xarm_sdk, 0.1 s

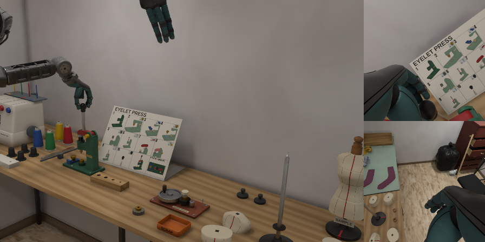R 578 12 726, 25 40 -88, 28 -90 -33, 96, tips 15 -12 123, 21 106 124, 4 106 125, -13 107 122. L 236 719 319, -1 -1 -100, -60 -80 1, 37, tips 15 -21 124, 24 -73 126, 6 -73 125, -10 -40 65. Base. Camera 543 -1082 784, 8 96 -28, 100 -8 3
right.set_servo_cartesian([577.8, 12.3, 725.7, -159.4, -19.7, 9.9])
right.set_gripper_position(850)
right.move_thumb(14.9, -12.0, 123.1)
right.move_index(21.1, 105.7, 124.2)
right.move_middle(3.9, 106.3, 125.3)
right.move_ring(-12.5, 106.7, 121.6)
left.set_servo_cartesian([235.9, 719.5, 318.8, 179.2, -0.2, -36.9])
left.set_gripper_position(329)
left.move_thumb(15.1, -20.6, 124.5)
left.move_index(23.8, -72.9, 125.6)
left.move_middle(6.0, -72.5, 125.3)
left.move_ring(-9.7, -40.1, 64.9)
base.move(0.0, 0.0, 0.0)

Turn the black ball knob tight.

right.set_servo_cartesian([577.8, 12.3, 725.6, -159.4, -19.8, 9.9])
left.set_servo_cartesian([236.0, 720.1, 317.6, 179.3, 0.0, -7.2])
left.set_gripper_position(327)
left.move_thumb(15.3, -20.4, 124.5)
left.move_index(24.0, -72.2, 125.6)
left.move_middle(6.0, -72.4, 125.3)
left.move_ring(-9.7, -40.4, 65.2)
